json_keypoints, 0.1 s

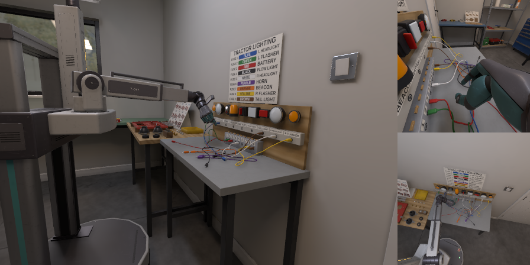R 716 105 925, 53 -20 -83, -34 -94 1, 9, tips 15 27 122, 15 68 123, 6 34 83, -9 30 76, -18 31 66. Base. Camera 341 -1054 1074, 22 96 -17, 97 -23 2
{"arm": {"points": [653.3, 129.1, 1024.1, 721.2, 119.0, 924.7, 711.3, 91.8, 924.9], "thumb": [14.9, 27.0, 121.8], "index": [15.3, 67.8, 122.7], "middle": [6.4, 34.2, 82.9], "ring": [-8.6, 30.4, 76.0], "little": [-17.8, 31.4, 65.9]}, "base": [0.0, 0.0, 0.000]}

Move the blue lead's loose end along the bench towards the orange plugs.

{"arm": {"points": [653.2, 84.6, 1015.1, 715.1, 63.3, 913.4, 700.6, 37.5, 914.2], "thumb": [14.4, 27.4, 121.6], "index": [15.2, 67.9, 122.7], "middle": [6.5, 35.3, 85.9], "ring": [-8.7, 31.0, 77.5], "little": [-17.8, 32.2, 70.6]}, "base": [0.0, 0.1, 0.000]}
